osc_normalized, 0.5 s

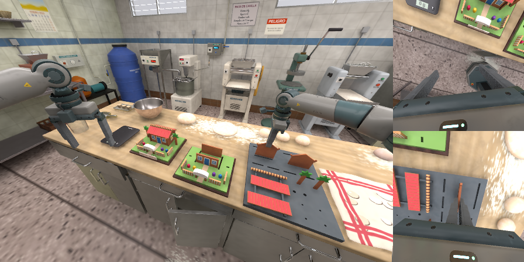R 650 -449 121, 0 0 -100, 89 -46 0, 6. L 575 365 252, 0 0 -100, 0 -100 0, 128. Base. Camera 144 -8 593, 81 -7 -58, -9 -100 0

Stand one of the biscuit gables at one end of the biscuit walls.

[-0.028, 0.278, 0.250, -0.004, -0.004, -0.438, 1.00, 0.000, 0.000, 0.000, 0.000, 0.000, 0.000, -1.00, 0.000, 0.000, 0.000]
